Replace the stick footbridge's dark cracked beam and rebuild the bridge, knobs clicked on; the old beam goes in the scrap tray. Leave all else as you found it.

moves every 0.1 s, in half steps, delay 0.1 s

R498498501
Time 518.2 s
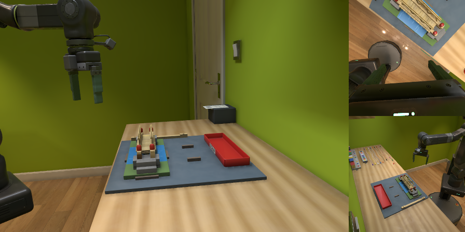C512 R442525422500600500573500431110e355451449

B501499497
B502497488
B504494475
B507490463
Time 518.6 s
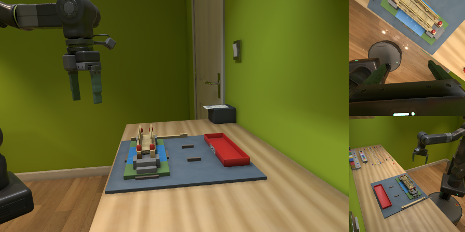C512 R443525417500600500570500429110e357451448

B509487453
B510485444
B511483436
B512481429
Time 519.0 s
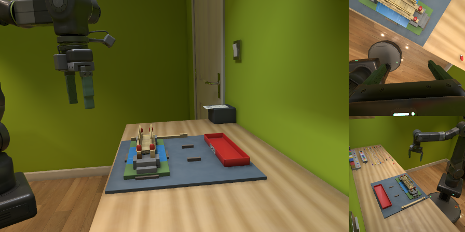C512 R445525396500600500557500418110e365451440

B512480426
B512480424
B512480424
B512480426
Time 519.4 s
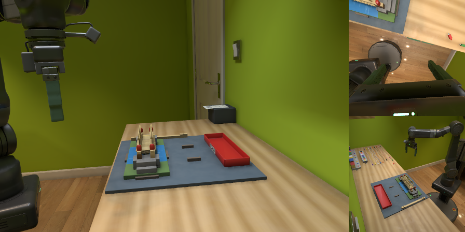C512 R441525366500600500537500407110e374451428

R499500503 B512482431
B511484437
B510486445
B508488454
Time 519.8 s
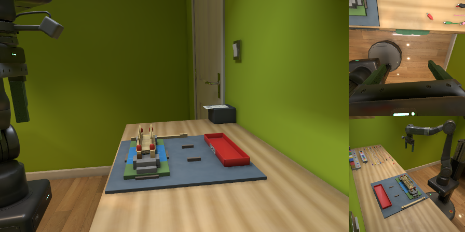C512 R433525343500600500518500402110e379451417

B506490465
B504493476
B502497488
hold
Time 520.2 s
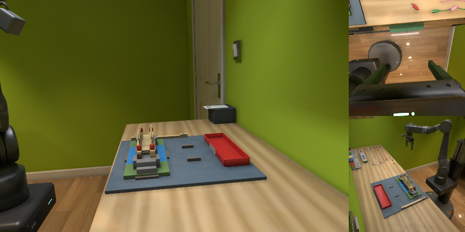C512 R428525334500600500510500400110e381451412

hold
hold
hold
R509502516500492500500
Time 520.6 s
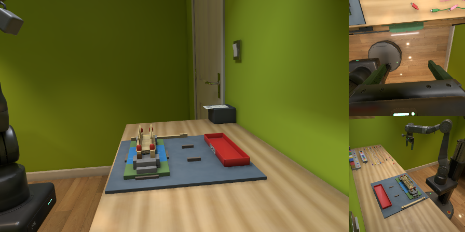C512 R428525334500600500510500401110e381451412

R518504534500484500500
R531508559500472500500
R543512577500460500500
R551514587500454500500
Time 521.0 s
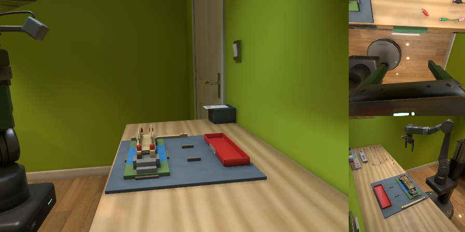C512 R435527346499600500531500405110e379450417

R553516591500452500500
R553516591499452498500
R552514589501454497500
R550514590502454499500
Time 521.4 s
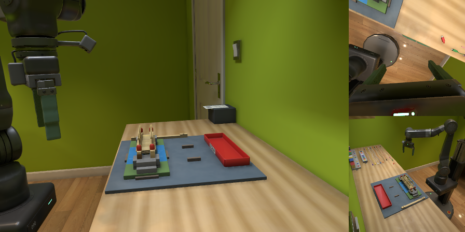C512 R447531365500600500562500422110e377449422

R552516589500452500500
R552516589500452500500
R552516589502454499500
R552516589502454499500
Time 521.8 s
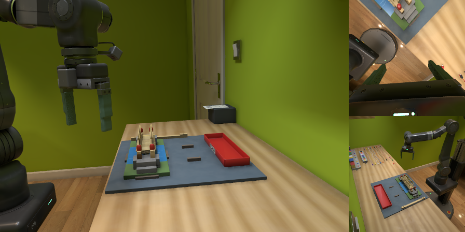C512 R458534385499600500586500449110e379449424

R552516589502452499500
R552516589502452499500
R552516589501454497500
R551516587499456498500
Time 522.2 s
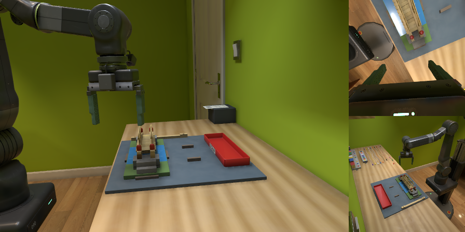C512 R470538404500600500599500483110e385450426

R547514582500458500500
R537510563502466499500
R522506538502478499500
R510502518502490499500
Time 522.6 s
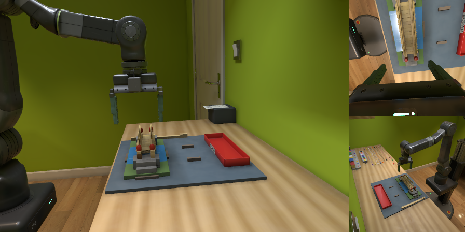C512 R478541418500600499600500509110e392451429

hold
hold
hold
hold
hold
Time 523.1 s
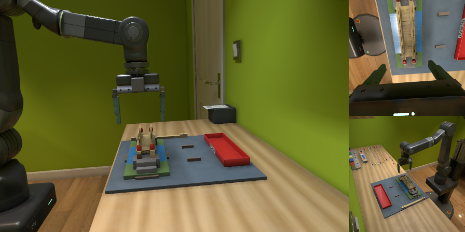C512 R479541419500600500600500510110e392452429

R497498499
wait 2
R498498501
hold
R498500501
R496510495
R494520490500500500460
R491536484500500500460
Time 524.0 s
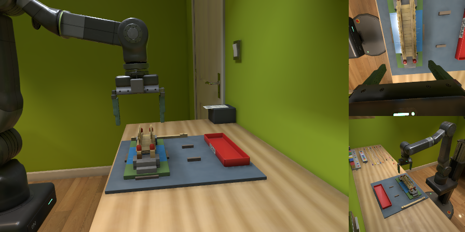C512 R478543418500600500600500510110e392452429

R489548479500500500460
R492542480
R495526487499500498460
R496512495499500498460
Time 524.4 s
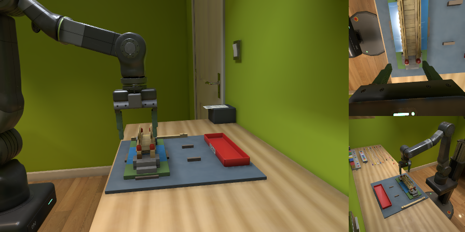C512 R477551414500600500600500510068e394452428

R496502500500500500465
hold
R500498500
hold
hold
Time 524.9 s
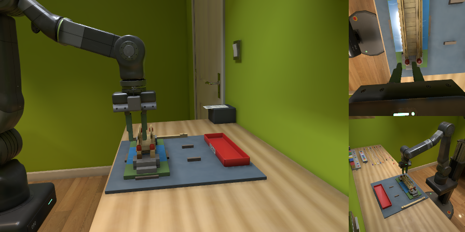C512 R476552414500600500600500510025e395452428

hold
R500510500
R500520500
R499524498
R497522499
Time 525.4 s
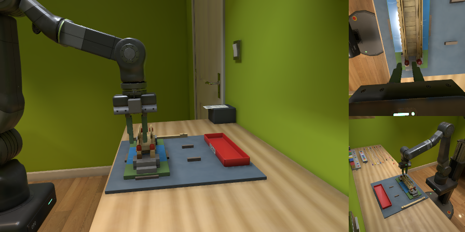C512 R477555413500600500600500510025e397453428

R498518501
R498512501
hold
hold
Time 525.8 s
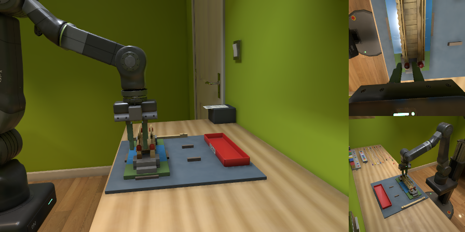C512 R476559413500600500600500510025e398453428

R498498501500500500475
hold
hold
hold
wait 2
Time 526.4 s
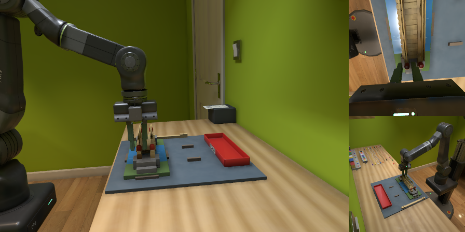C512 R477558413500600500600500510013e398453428

hold
R500498500
R500496500
R500492500
R498490501499500498500
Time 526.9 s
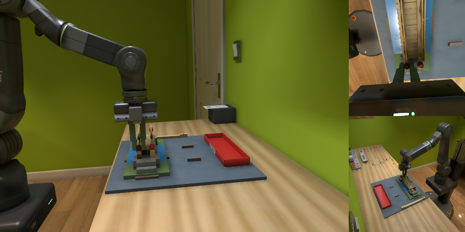C512 R477558413500600500600500510013e398453428

R498492501
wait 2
R497500499
R497498499
R499486498
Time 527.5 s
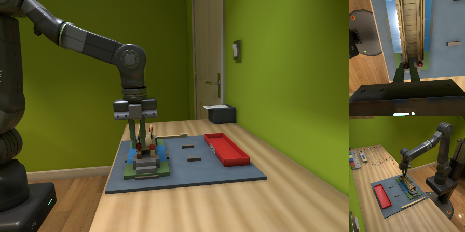C512 R477557413500600500600500510013e397453428

R502474490
R510478461
R519492431
R521518420
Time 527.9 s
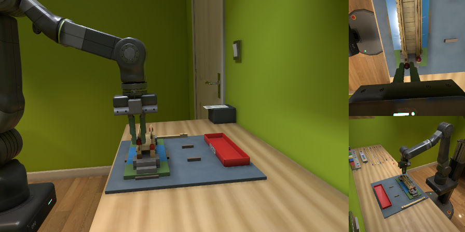C512 R478553408500600500600500510013e399453426

R519542427
R513566453
R505578481
R500564496
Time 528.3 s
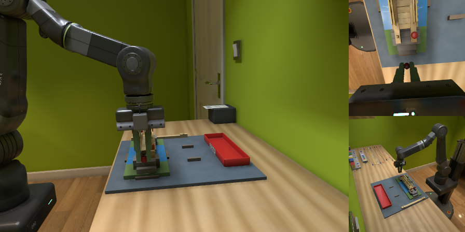C512 R482564394500600500600500510013e409458421

R498540501
R496520502
R496510502500500500512
R498504501
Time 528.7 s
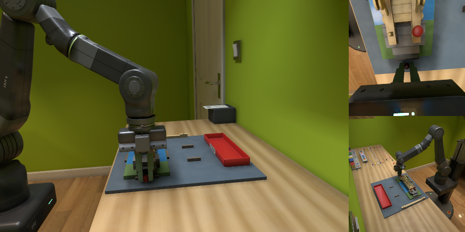C512 R482573394500600500600500510013e413459421

hold
hold
hold
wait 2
R498484501
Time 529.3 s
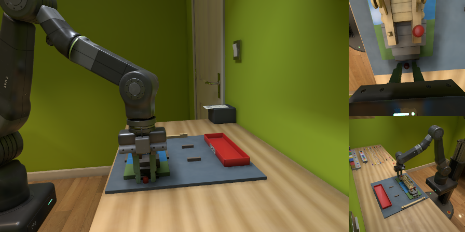C512 R482573394500600500600500510025e413459421

R499468503
R499444507
R499426513
R501420530
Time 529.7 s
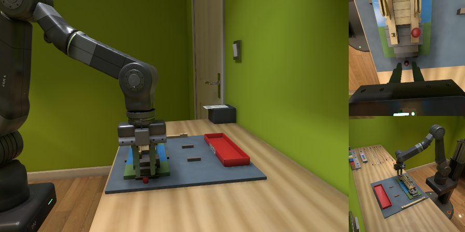C512 R482564395500600500600500510025e407456422

R505430550
R511458567
R512484575
R508496562
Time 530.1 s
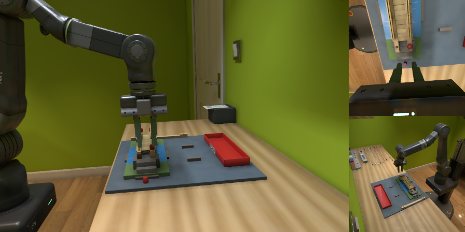C512 R484552407500600500600500510025e402455427

R505498539
R501500519
hold
hold
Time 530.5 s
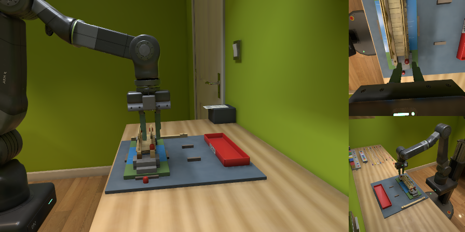C512 R485552414500600500600500510025e403455429

hold
R500508500
R500518500
R497524499
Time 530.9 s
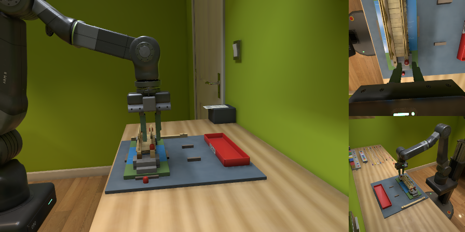C512 R486554414500600500600500510025e404455429

R496522500
R498516501
R498512501
hold
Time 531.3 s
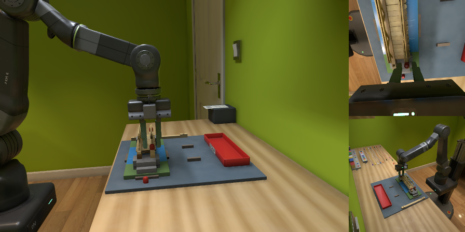C512 R485558414500600500600500510025e405456429

hold
R498498501500500500475
hold
hold
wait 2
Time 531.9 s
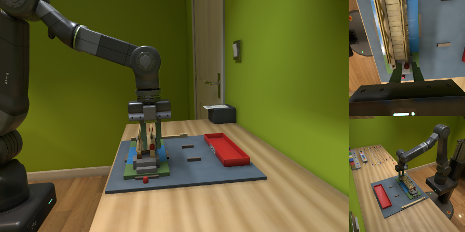C512 R485559414500600500600500510025e405456429

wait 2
R497496499
hold
R497492499
R497488499
R498492501
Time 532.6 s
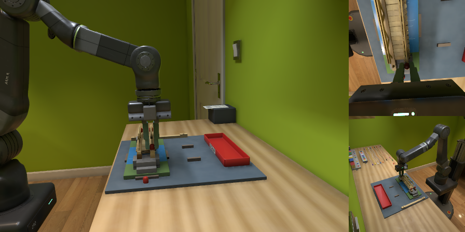C512 R485558414500600500600500510013e405455429

hold
hold
R499486498
R502474490
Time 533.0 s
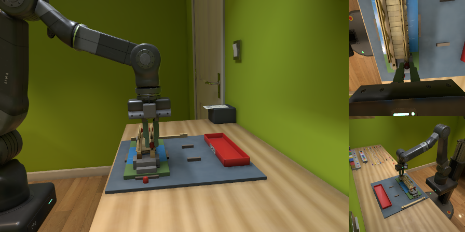C512 R485557414500600500600500510013e404455429

R512476460
R519490431
R524518421
R522542428
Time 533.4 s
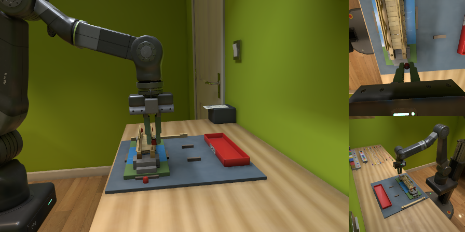C512 R489554404500600500600500510013e409457424

R514566455
R505576481
R500562496
R498540501
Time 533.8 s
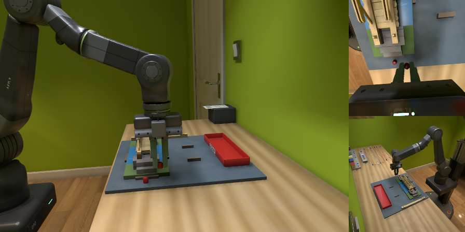C512 R492568395499600500600501510013e418462421

R496522502
R496510502499500498512
R498502501
R498500501500500500500
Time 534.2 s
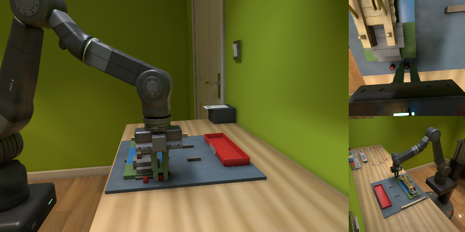C512 R492573395500600500600500510016e419462421

hold
hold
hold
hold
R499478503
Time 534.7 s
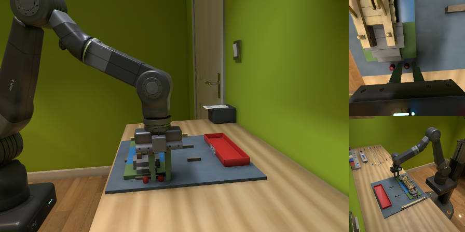C512 R492573395500600500600500510025e419462421

R498456505
R495426515
R493408529
R490412554
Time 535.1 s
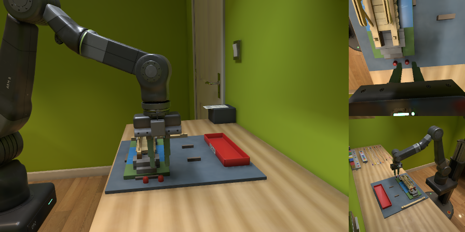C512 R491559399500600500600500510025e412458423

R485434580
R484464598
R482486607
R480498612
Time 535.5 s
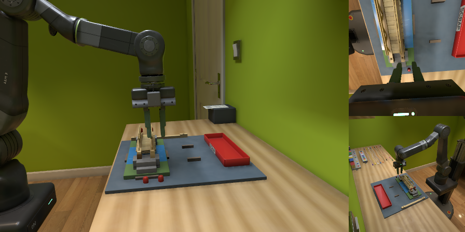C512 R488549419500600499600500510025e403455430

R480498612
R481500610
R481502610
R481504610
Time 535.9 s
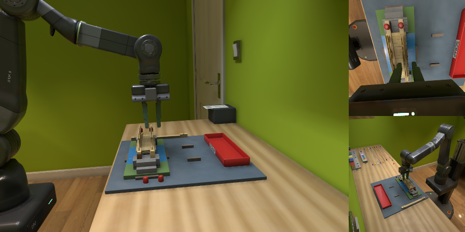C512 R484550443500600499600500510025e399454437

R480506604
R485510578
R490512550
R496508521
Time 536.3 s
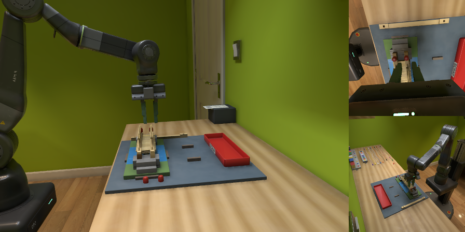C512 R481552461500600499600500510025e399454442

hold
hold
hold
hold
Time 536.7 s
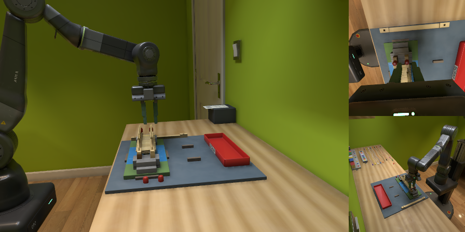C512 R481552462500600500600500510025e399455443

R499508498
R498520496
R498524496
R499522498
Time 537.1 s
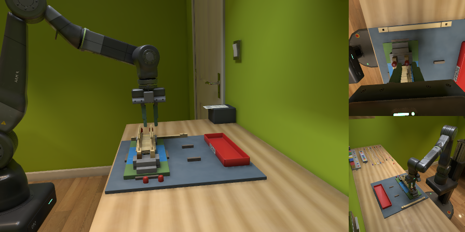C512 R481556461500600500600500510025e400455443

R500516500
R498512501
hold
hold
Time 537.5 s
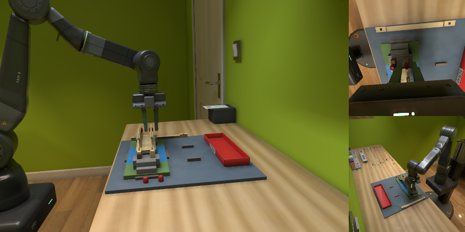C512 R481559462500600500600500510025e402456444

R499498498500500500475
hold
hold
hold
hold
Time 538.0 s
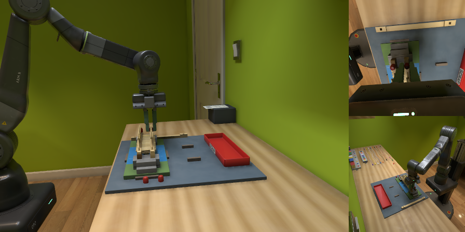C512 R481559461500600500600500510013e402456444

hold
hold
R497496499
R497494499
R497492499
R497488499
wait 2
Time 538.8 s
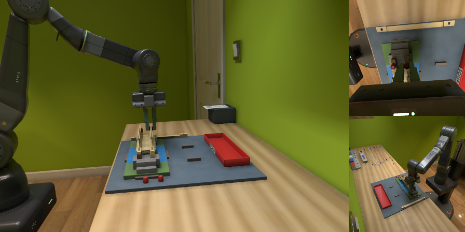C512 R481557461500600500600500510013e401455443

hold
R502482499
R509468501
R543472504
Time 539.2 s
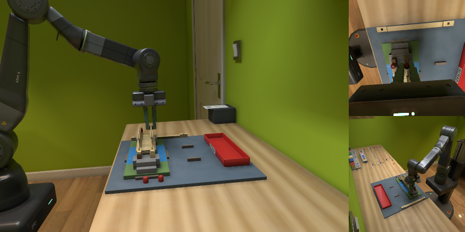C512 R482555461500600500600500510013e401455443

R578488506
R592514507
R585540506
R556568505
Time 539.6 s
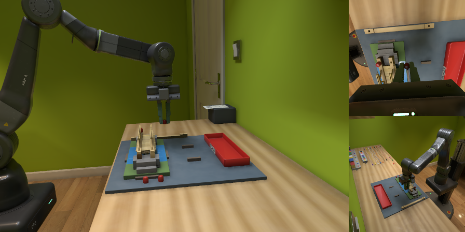C512 R498555463499600500600501510013e416463447

R525584503
R506570500
R499546498
R497524499
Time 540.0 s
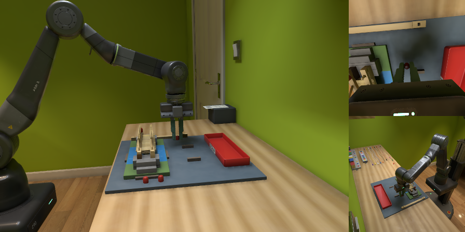C512 R504571463500600500600500510013e424468450

R497512499500500500512
hold
hold
hold
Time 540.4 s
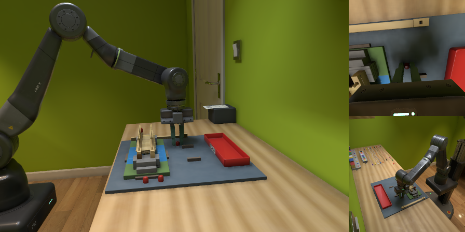C512 R504573463500600500600500510025e424468450

hold
hold
R497480499
R494456500
R482428499
